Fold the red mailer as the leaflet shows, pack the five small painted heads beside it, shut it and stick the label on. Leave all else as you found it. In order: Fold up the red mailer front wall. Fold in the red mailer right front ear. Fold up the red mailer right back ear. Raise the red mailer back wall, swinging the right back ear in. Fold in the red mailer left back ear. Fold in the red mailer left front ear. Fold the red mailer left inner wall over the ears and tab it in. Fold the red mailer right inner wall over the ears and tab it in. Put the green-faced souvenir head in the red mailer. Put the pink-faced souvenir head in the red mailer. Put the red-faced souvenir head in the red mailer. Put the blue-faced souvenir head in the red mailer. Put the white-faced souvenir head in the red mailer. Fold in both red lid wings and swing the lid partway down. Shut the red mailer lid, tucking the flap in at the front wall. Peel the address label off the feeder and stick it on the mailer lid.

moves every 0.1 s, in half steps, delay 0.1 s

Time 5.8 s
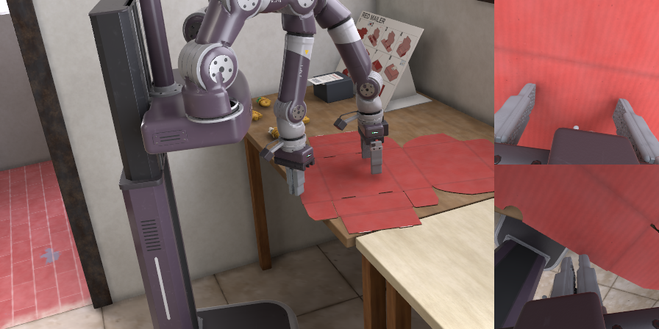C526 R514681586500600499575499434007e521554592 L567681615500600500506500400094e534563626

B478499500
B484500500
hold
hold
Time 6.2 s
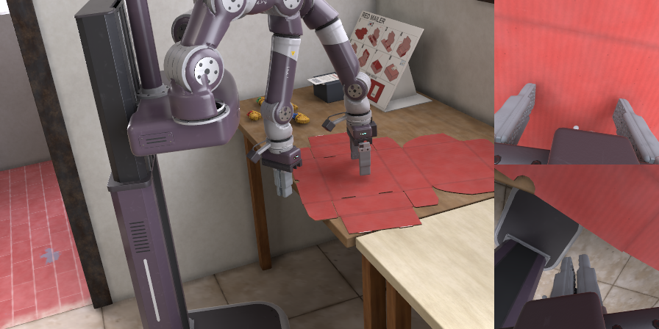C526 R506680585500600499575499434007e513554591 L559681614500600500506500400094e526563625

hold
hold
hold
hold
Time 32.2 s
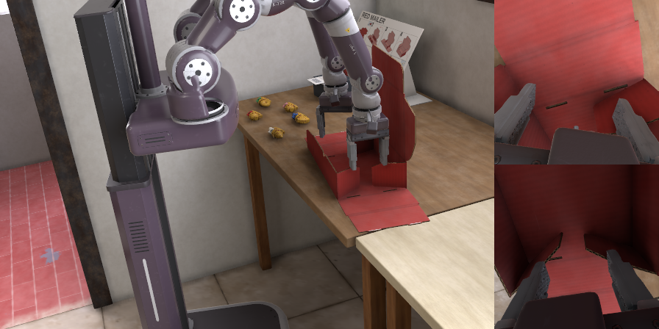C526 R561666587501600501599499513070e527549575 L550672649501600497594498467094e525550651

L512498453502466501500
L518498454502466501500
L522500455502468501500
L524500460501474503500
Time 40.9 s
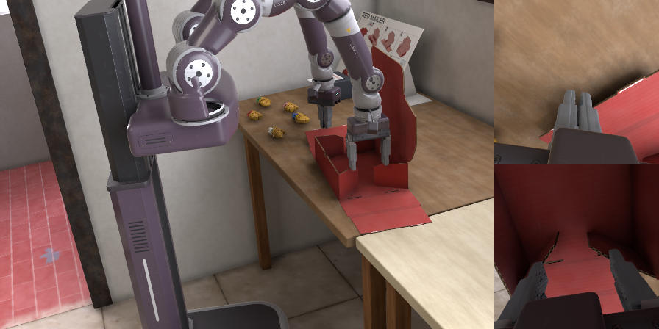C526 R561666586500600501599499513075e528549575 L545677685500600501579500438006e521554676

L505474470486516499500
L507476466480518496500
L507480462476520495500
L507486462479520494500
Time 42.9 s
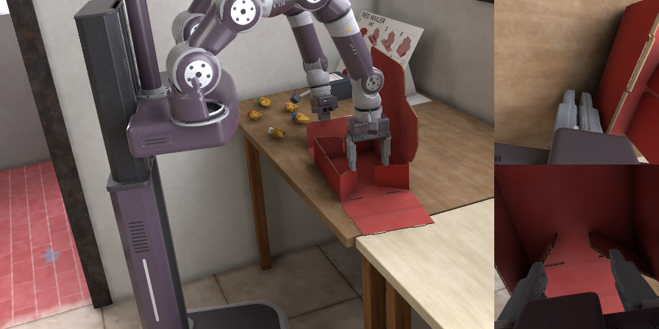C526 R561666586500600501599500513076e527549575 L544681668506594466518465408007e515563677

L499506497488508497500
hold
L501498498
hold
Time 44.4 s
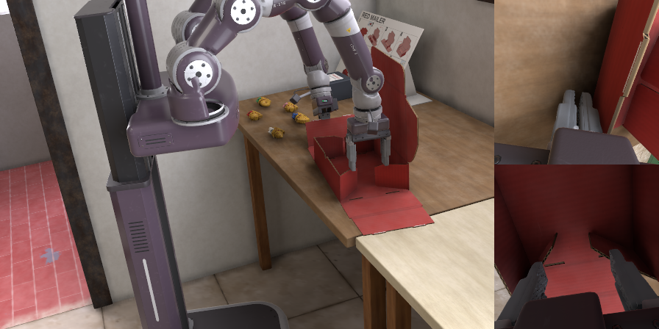C526 R561666586500600501599500513076e527549575 L544682667506590456512456411007e514565679

L503450467499500504500
L505452461501502509500
L507458455502506512500
L507466449504506512500
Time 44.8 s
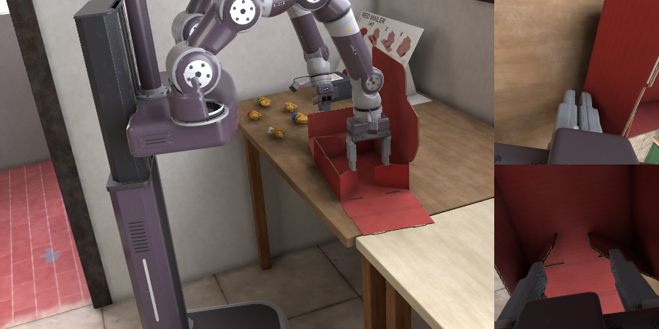C526 R561666586500600501599499513076e528549575 L544669661503591458513458410006e513555674

L508470447507504514500
L504474446510504513500
L500478446512504513500
L494480446516504515500
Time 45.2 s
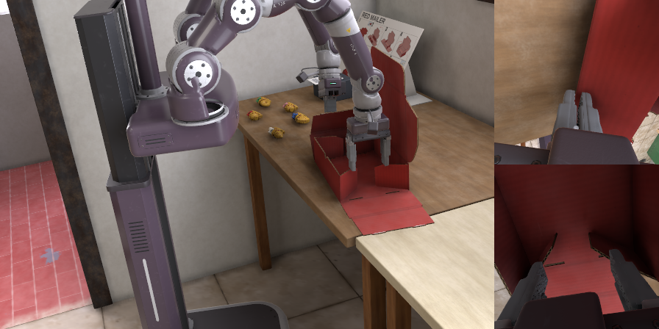C526 R561666586500600501599500513076e528549575 L545662650493593463514464408007e516548664

L489480446520504514500
L488484448524502510500
L491492451528500505500
L494504455532500506500
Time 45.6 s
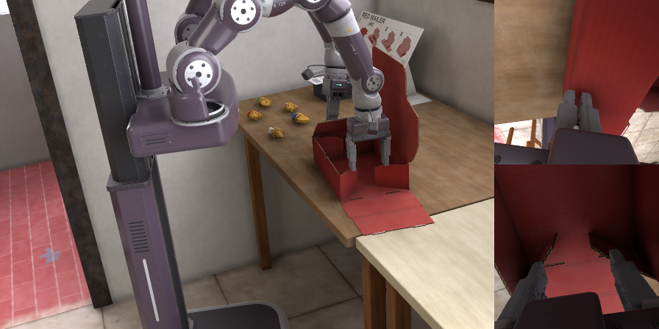C526 R561666586500600501599499513076e527549575 L543658639483596478514480403007e517544651

L499518459532500506500
L502530468533500504500
L503532477529500503500
L503522488517500500500
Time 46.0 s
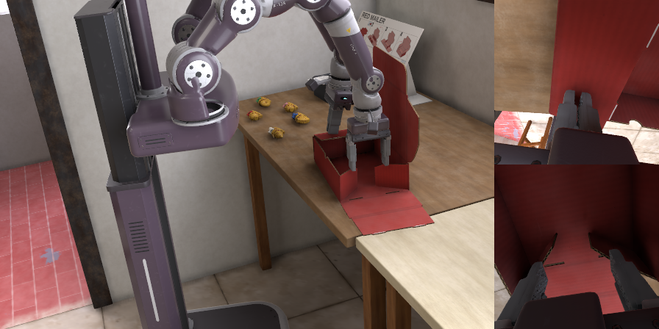C526 R561666586501600501599499513076e527549575 L543661631478598503515506401007e518547637

L501508496
L500504500500500500500
hold
hold
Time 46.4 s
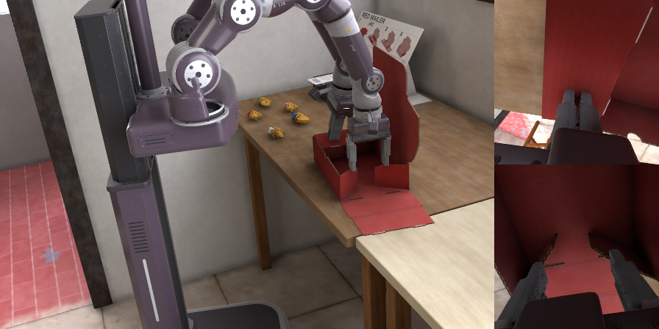C526 R561666586501600501599499513076e528549575 L543664629478597511515514402007e519550633

R496512500 L500500511
R496510500 L499498519498500499528
L497498525
L496498526500500500540
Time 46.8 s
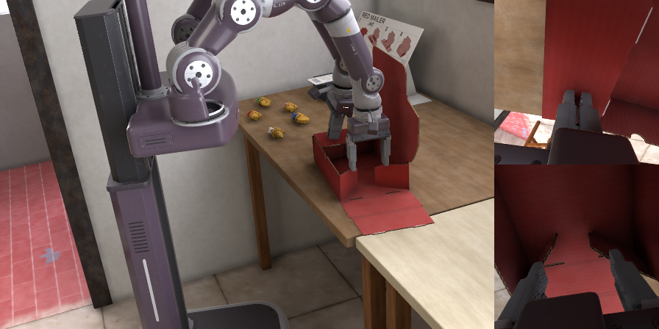C526 R561666586500600501599499513076e527549575 L543663631478597511514514402007e519549634

R496508499 L497496525499500502528
L497496523497500501533
L499504514486500497500
L498512506472500495500
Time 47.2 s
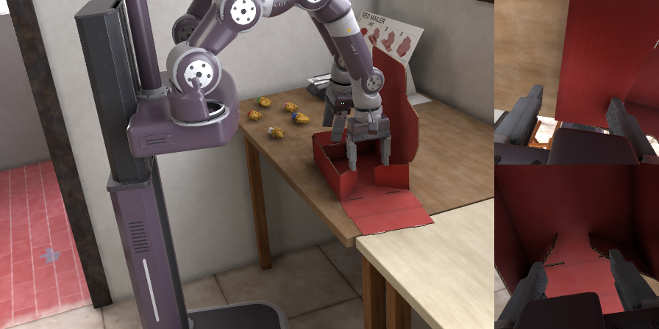C526 R561666586500600501599500513075e527548575 L543663637477597509514513402091e519548638

L498514499467500496500
L498512495469500496500
L499506491479500498500
L501502486488500497483
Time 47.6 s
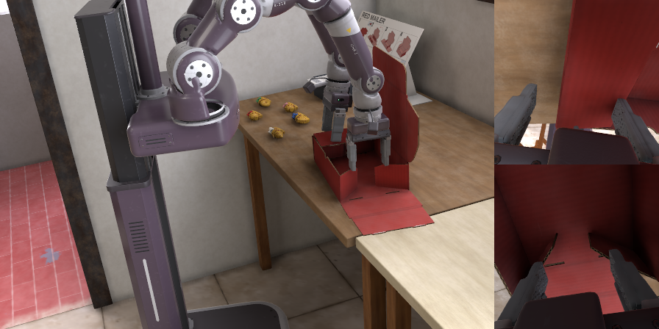C526 R561666586500600501599499513075e527548575 L542665637481597487514490402091e520548646

L502502479494500500500
L501504481497500501467
L499520491506500507500
L496538500515500512496
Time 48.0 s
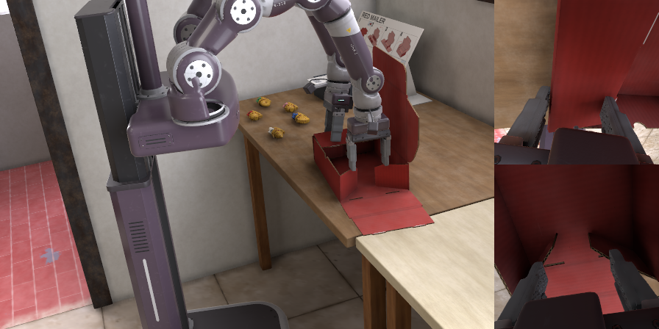C526 R561666586500600501599499513076e527548575 L543666633481596481514484402059e520549646

L493544506519500516500
L494536510519502518489
L494528515517502516500
L492524516515500512487
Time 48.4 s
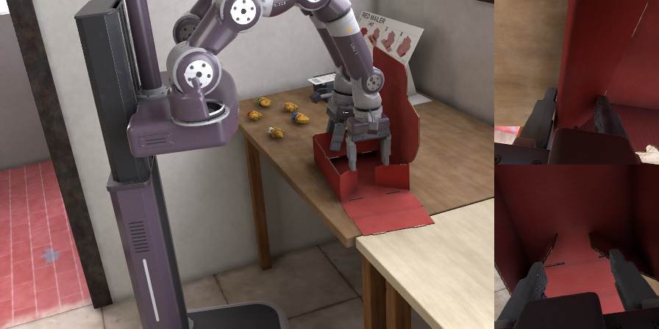C526 R561666586500600501599500513076e527548575 L542673635470595493515498401044e525558642

L493518519512500509500
L493516519510500506490
L492514514507500505486
hold
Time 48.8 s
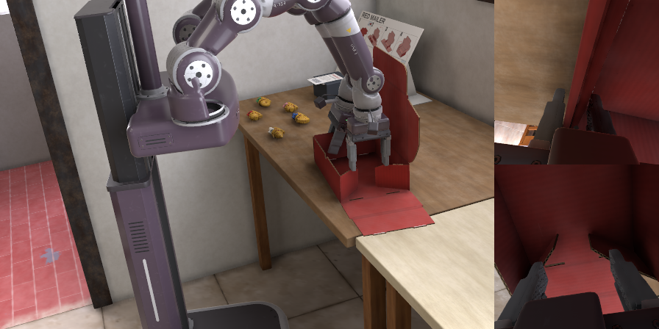C526 R561666586500600501599499513075e527548575 L541677638463593501515507401027e527564641

hold
L494506504504500501490
L494504504504500501490
L495504502504500501490
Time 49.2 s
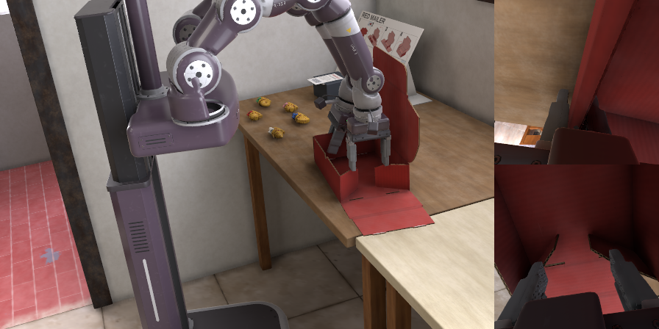C526 R561666586500600501599500513076e527548575 L541677638463593501515507401020e527565642

L493504502506500502490
L494502500506500502491
L494502500506502502492
L496502500506502502492
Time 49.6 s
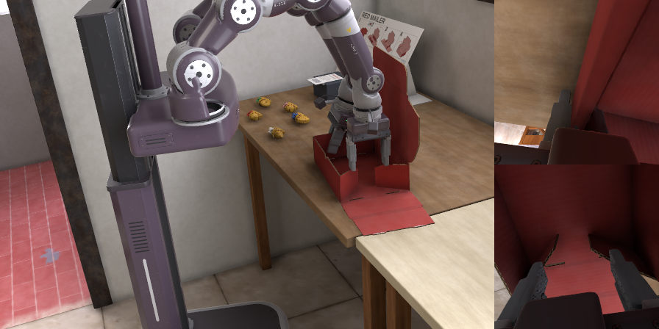C526 R561666586500600501599500513076e527548575 L541678639463593500515506401016e527565642

hold
hold
hold
hold
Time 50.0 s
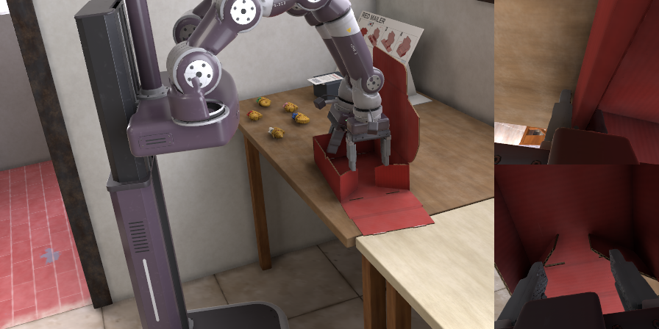C526 R561666586500600501599500513076e527548575 L541678639463593500515506401015e527565642

L494502498506500502500
hold
hold
L496512500506500502507
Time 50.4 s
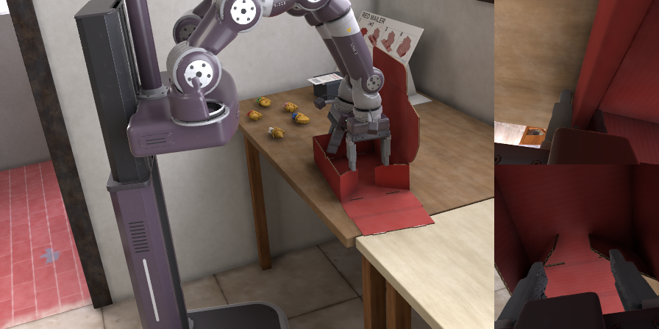C526 R561666586500600500599500513076e527548575 L541678639463593500515506401015e527565642

L495520502
R497510501 L495528502
L495530502504500501507
L495528502
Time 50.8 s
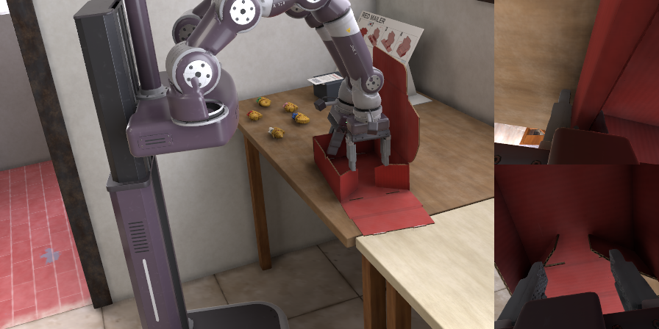C526 R561666586500600501599500513076e528549575 L541679639462593501515507401016e528567642

L496522500
L494526500502500505500
L493528502
L491526501
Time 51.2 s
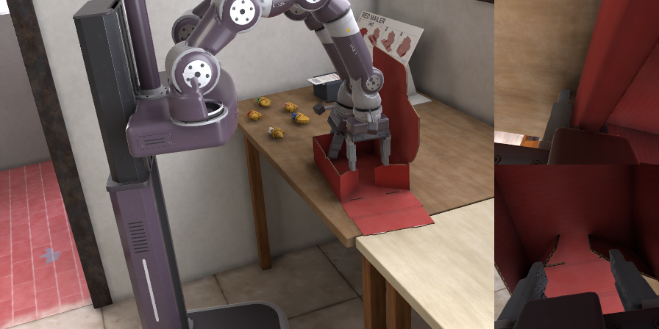C526 R561666586500600501599499513076e528549575 L542682639466594502515508401017e528567642

hold
hold
hold
L487522499501498513490
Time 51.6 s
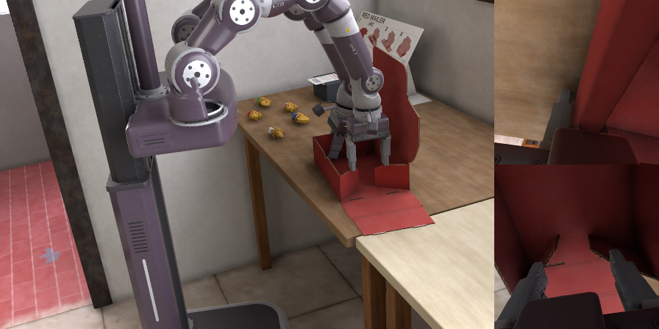C526 R561666586500600501599499513076e528549575 L542682639467594503514508401017e527568642

hold
hold
hold
hold
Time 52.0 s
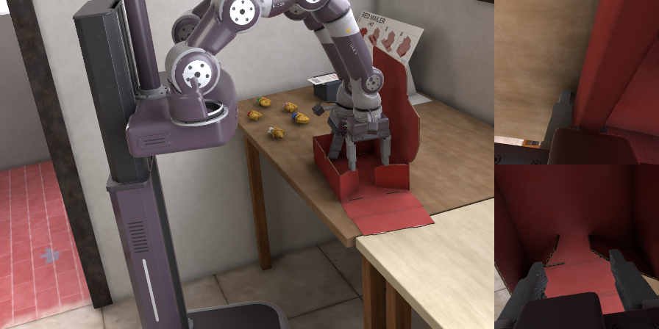C526 R561666586500600501599499513076e528549575 L542682639468595502514506401015e527567642

hold
hold
hold
hold
L489524500503496514508
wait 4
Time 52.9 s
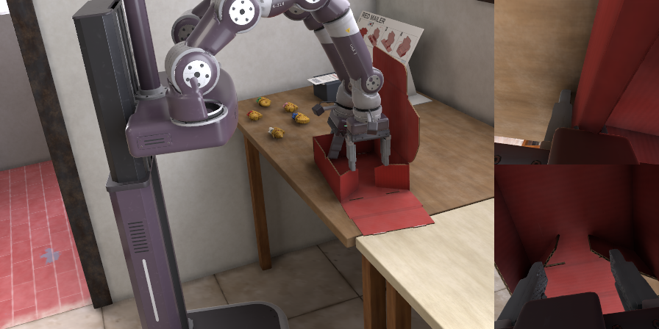C526 R561666586501600501599499513076e528549575 L542682639468595502514507401016e527567642

L487524499503498514508
hold
hold
hold
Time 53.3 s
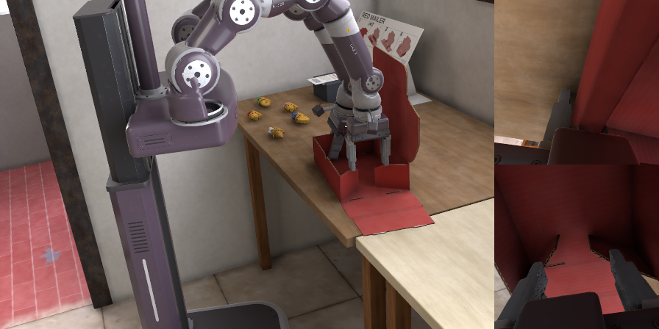C526 R561666586500600501599499513076e528549575 L542682639468595503515508401017e527567642

L487514499500498515490
L487506499
L487498499
L487490499
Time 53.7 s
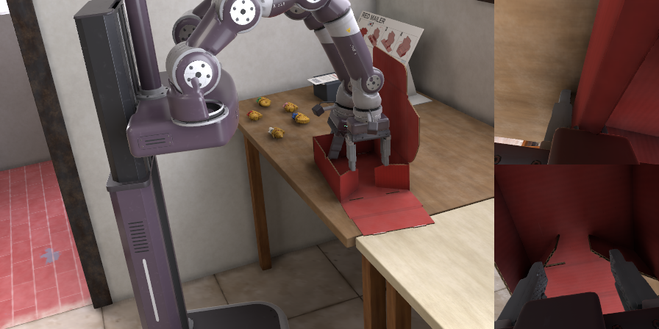C526 R561666586500600501599500513076e527549575 L542682639468595502514506401015e527567642

R497510501 L489482500
L490478503
L490486503
hold
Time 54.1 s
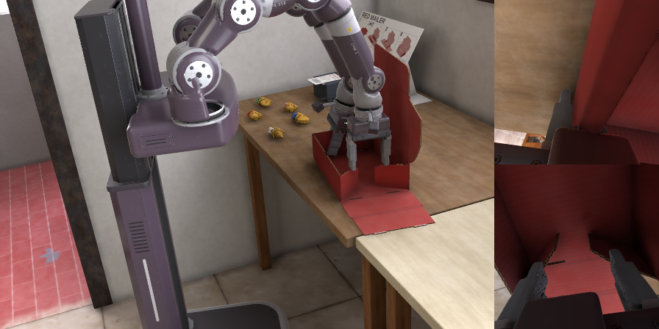C526 R561665586500600500599500513076e527548575 L541679639467594502514507401014e527565642

hold
hold
hold
L495506502502498512507
L495514502
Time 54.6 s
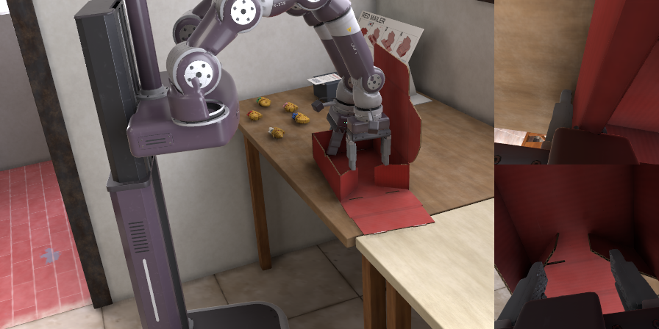C526 R561665586500600500599500513076e527548575 L541679639466594502514507401014e527564642

L496516500503498508507
L498514499
L499514497
L498520499502502505500
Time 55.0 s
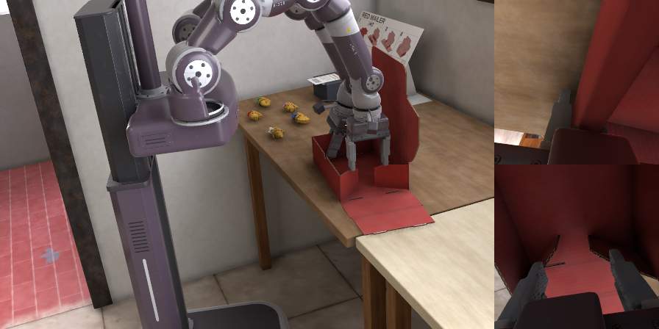C526 R561666586500600501599500513076e527549575 L541681640464593501516507401016e528567642

L498524499
L496526499
hold
L494524498
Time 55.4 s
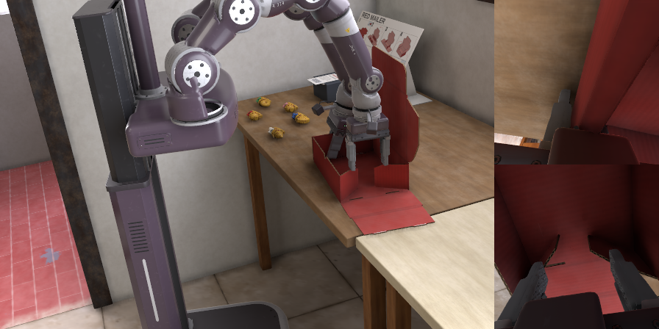C526 R561666586501600501599499513075e528549575 L541682640467594501515507401016e528567642

hold
hold
L493522497503500514490
hold
hold
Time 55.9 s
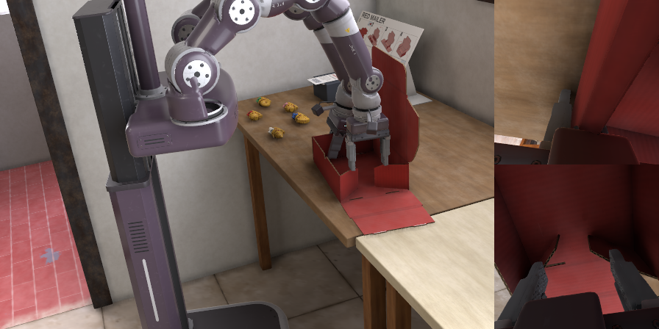C526 R561666586501600501599499513075e528549575 L541682640467595501515507401016e527567642

hold
hold
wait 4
L493524497505500515508
hold
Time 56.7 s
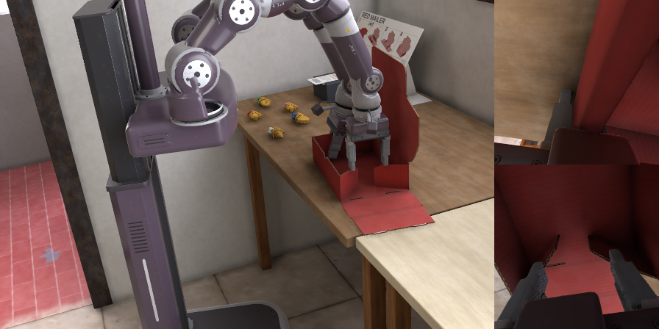C526 R561666586501600501599499513075e528549575 L541682640468595501515506401015e527567643

hold
L493524497503500514508
hold
hold
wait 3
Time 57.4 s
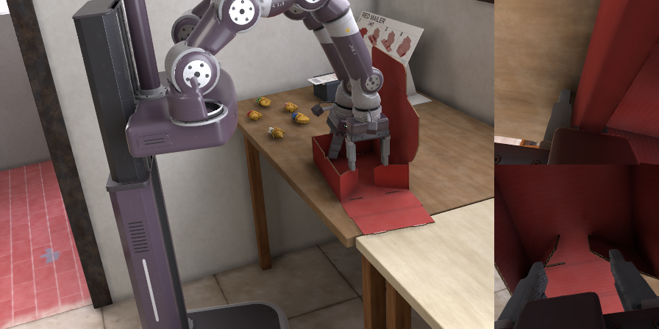C526 R561666586501600501599499513075e528549575 L542682640468595502515507401016e527567642

L493514497502500516490
L493506497
L493498497
L493488497
L493482497
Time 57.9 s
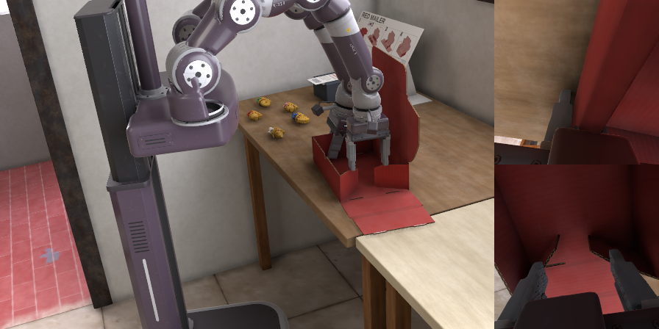C526 R561666586500600501599500513075e527549575 L541682640467595501515506401015e527567642

L492480499
hold
L493494502
hold
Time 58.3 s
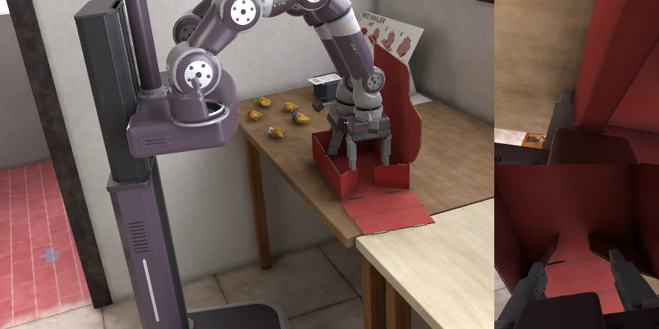C526 R561665586499600501599500513076e527548575 L541679639467594502514507401014e527564642

hold
hold
L493506502502498512507
L493516502
L496516500503498510507
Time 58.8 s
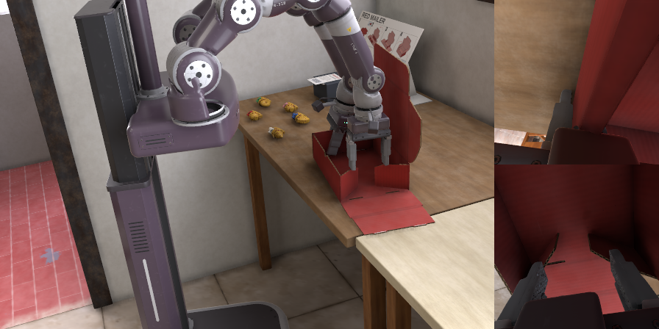C526 R561665586500600500599500513076e527548575 L541680639466594501514507401015e527565642

L498512499
L499514497
L498518499
L498524499
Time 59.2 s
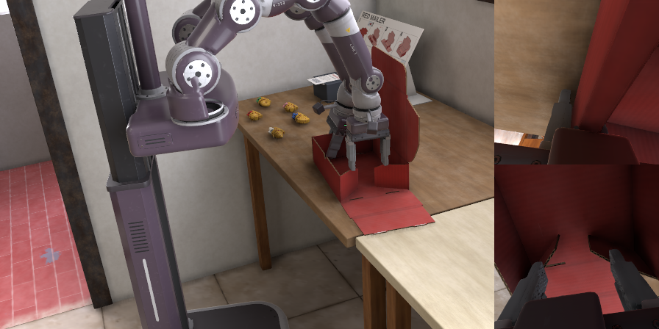C526 R561666586500600501599500513076e528549575 L541681639464593501516507401016e528567642

L498526499
L496526499503502510507
hold
hold
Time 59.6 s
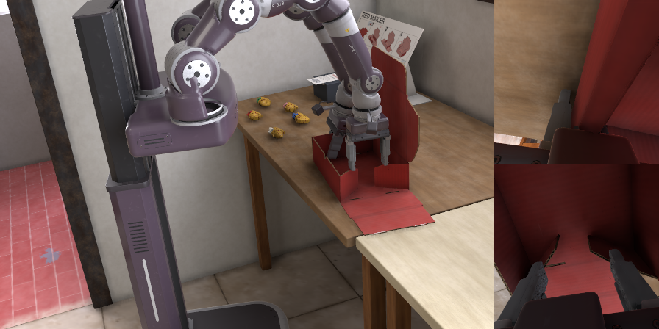C526 R561666586501600501599499513075e528549575 L541682640467594501515507401016e527567642

hold
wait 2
L494522498503500514490
hold
hold
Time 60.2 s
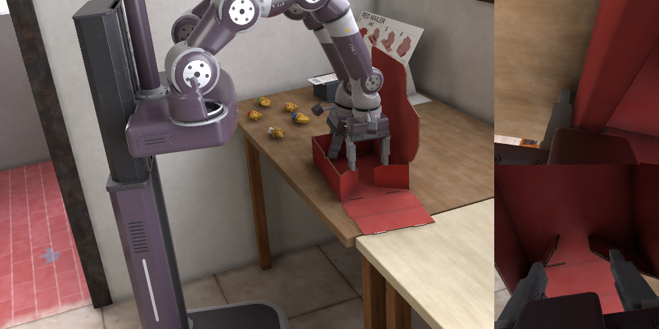C526 R561666586501600501599499513076e528549575 L541682640468595501516507401016e527567642

hold
hold
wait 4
L494522498505500515508
hold
